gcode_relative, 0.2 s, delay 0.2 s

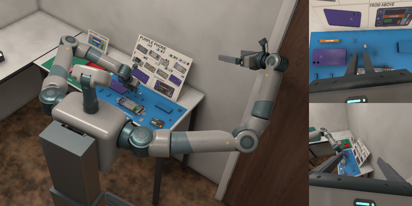R 591 -430 594, 44 78 -44, 83 -54 -13, 128. L 651 128 54, 43 -1 -90, -3 -100 0, 19. Base. Camera -727 -650 1537, 64 29 -71, 46 -89 5

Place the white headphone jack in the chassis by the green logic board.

T2 G91 G1 X8.8 Y-4.9 Z-11.5 A-0.4 B0.0 C0.9 S19.2
